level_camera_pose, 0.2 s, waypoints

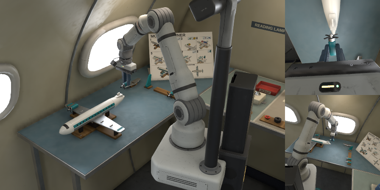R -88 923 1782, 1 100 0, -77 1 64, 18. Base. Camera 1080, 0 49 87, 100 0 0
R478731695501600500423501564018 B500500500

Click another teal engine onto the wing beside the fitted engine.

R463730686501600500423501564010
